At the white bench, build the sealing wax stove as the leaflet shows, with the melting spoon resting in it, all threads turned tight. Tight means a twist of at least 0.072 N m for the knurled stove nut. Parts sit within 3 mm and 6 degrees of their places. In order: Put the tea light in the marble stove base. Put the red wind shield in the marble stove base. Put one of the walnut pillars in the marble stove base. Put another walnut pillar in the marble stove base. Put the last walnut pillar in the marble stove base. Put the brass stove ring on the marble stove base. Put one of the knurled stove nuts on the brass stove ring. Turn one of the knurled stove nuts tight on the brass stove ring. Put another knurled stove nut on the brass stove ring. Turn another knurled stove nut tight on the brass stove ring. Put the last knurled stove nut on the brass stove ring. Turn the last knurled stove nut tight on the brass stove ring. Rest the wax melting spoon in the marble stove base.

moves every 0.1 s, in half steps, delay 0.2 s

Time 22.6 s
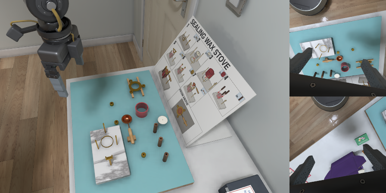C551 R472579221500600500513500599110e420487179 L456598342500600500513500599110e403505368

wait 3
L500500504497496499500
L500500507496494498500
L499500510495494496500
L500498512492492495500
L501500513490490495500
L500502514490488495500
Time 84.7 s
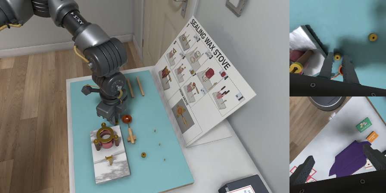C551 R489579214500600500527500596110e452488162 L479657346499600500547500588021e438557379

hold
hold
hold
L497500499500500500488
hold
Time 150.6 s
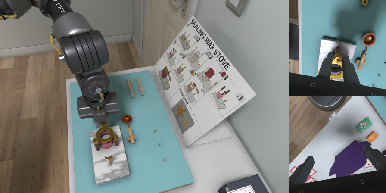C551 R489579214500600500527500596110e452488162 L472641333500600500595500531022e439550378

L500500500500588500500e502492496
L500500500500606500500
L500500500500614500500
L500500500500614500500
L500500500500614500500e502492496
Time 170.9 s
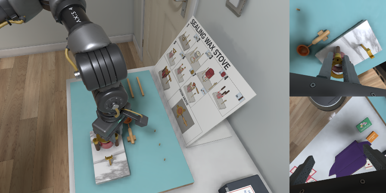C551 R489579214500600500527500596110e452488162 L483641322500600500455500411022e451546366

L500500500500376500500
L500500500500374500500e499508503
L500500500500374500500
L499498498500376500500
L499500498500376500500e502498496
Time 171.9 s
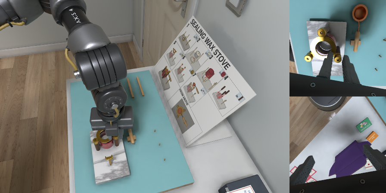C551 R489579214500600500527500596110e452488162 L483641322500600500598500519022e451548367

L500500500500374500500e498502504
L500500500500378500500e501484494
L500498500500390500500
L499498498500414500486
L500500500500478500500e500498500
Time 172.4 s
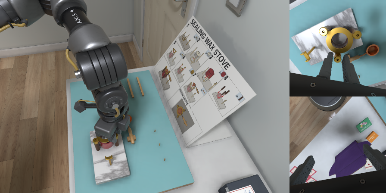C551 R489579214500600500527500596110e452488162 L483641322500600500527500596022e451549367

L500500500500544500500
L500500500500592500500
L499500498500612500500e501490497
L499500498500620500500
L499500498500622500500
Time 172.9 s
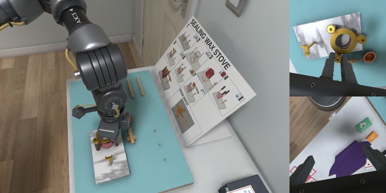C551 R489579214500600500527500596110e452488162 L483641322500600500525500597015e451548367

L499500498500622500500e501490497
L499500498500622500500
L499500498500622500500
L499500498500622500500e501488494
L499500498500622500500
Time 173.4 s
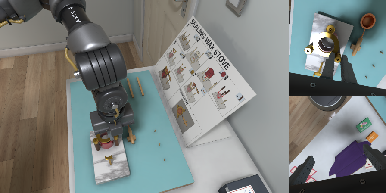C551 R489579214500600500527500596110e452488162 L483641322500600500599500514015e451545366

L499500498500624500500
L499500498500622500500e501488494
L499500498500622500500
L499500498500622500500e499506503
L499500498500622500500
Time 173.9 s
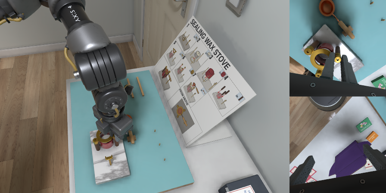C551 R489579214500600500527500596110e452488162 L483641322500600500568500426015e451543365

L499500498500622500500
L499500498500622500500
L499500498500620500500
L499500498500620500500
L499500498500622500500e499508503
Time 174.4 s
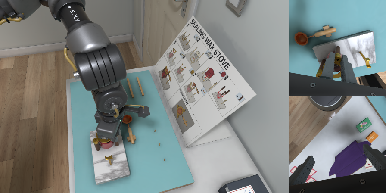C551 R489579214500600500527500596110e452488162 L483641322500600500467500406015e451543365

L499500498500622500500
L499500498500622500500
L500500500500622500500
L500500500500622500500e501488494
L500500500500620500500
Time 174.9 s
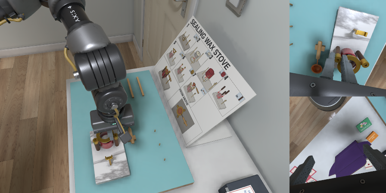C551 R489579214500600500527500596110e452488162 L483641322500600500401500484015e451543365

L500500500500608500500
L500500500500588500500
L500500500500552500500
hold
L500500500500504500500
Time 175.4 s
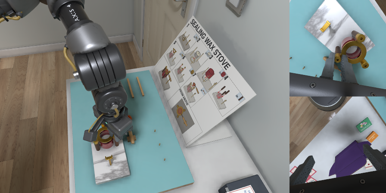C551 R489579214500600500527500596110e452488162 L483641322500600500431500573015e451541364

hold
hold
L500500500500484500510
L500500500500464500507
L500500500500428500500e500500500
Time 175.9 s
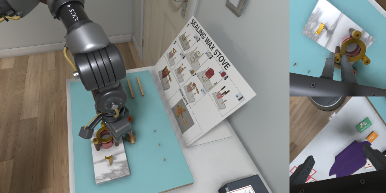C551 R489579214500600500527500596110e452488162 L483641322500600500439500579015e452541364

L500500500500396500500
L499498498500378500500
L499500498500374500500
L500500500500376500500e499506503
L500500500500376500500
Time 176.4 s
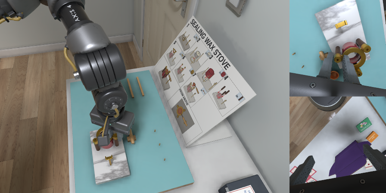C551 R489579214500600500527500596110e452488162 L483641322500600500402500522022e451542365

L500498500500374500500
L498500501500374500500
L500500500500374500500e499508503
L500500500500374500500
L500500500500376500500
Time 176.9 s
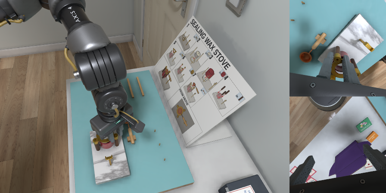C551 R489579214500600500527500596110e452488162 L483641322500600500437500423022e451545366

L500500500500376500500e499508503
L500500500500374500500
L500500500500374500500
L499500498500374500500e501508502
L499500498500374500500
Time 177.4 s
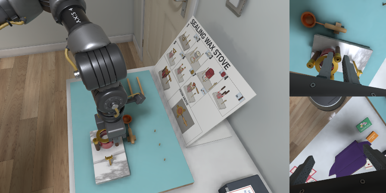C551 R489579214500600500527500596110e452488162 L483641322500600500551500414022e451548367

L500500500500374500500
L500500500498376501500e498508504
L500500500498376501500e499488498
L500498500500374500500
L499498498501374502500e502494496
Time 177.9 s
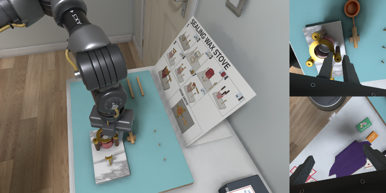C551 R489579214500600500527500596110e452488162 L483641322500600500600500497022e451550368

L499500498501374502500
L500500500500374500500
L498500501500376500500e499510503
L498500501500388500500
L500500500500414500486
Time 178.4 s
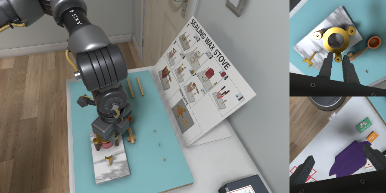C551 R489579214500600500527500596110e452488162 L483641321500600500548500588022e451549367

L500500500500478500500
L500500500500544500500e498492501
L500500500500592500500
L500500500500614500500
L500500500500622500500e501490497
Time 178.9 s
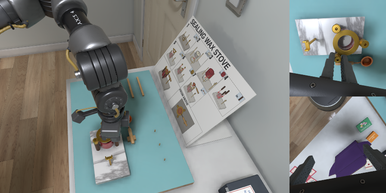C551 R489579214500600500527500596110e452488162 L483641322500600500506500600015e451550368

L499500498500622500500
L499500498500622500500
L499500498500622500500e501492497
L499500498500622500500
L499500498500622500500e501486494
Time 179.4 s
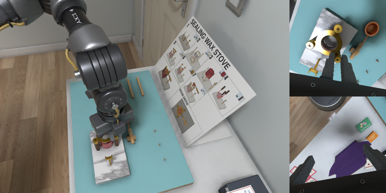C551 R489579214500600500527500596110e452488162 L483641322500600500589500545015e451548367

L499500498500622500500
L499500498500622500500
L499500498500622500500e501490497
L499500498500622500500
L499500498500622500500
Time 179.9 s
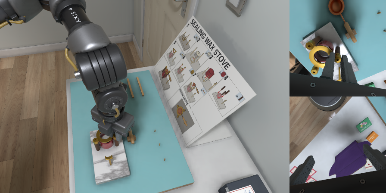C551 R489579214500600500527500596110e452488162 L483641322500600500582500443015e451546366

L497500499500622500500e499490498
L497500499500622500500
L497500499500622500500
L497500499500622500500
L497500499500620500500
